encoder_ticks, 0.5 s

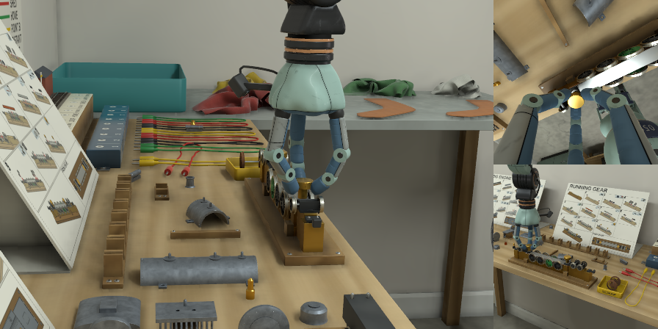R joints -27 18 117 -6 38 167, 361 194 81, 0 0 -100, -71 -70 0, 19, tips 0 -17 146, 15 9 146, -15 9 147. Torso joints 272. Base. Camera 340 1053 304, 10 -97 -23, -99 -11 3
1736,2247,3382,1981,2483,3948,19,0,-17,146,15,9,146,-15,9,147,272,0,0,2048

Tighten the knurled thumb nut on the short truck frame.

1736,2247,3382,1981,2483,3934,25,0,-21,146,19,11,147,-19,11,147,272,0,0,2048
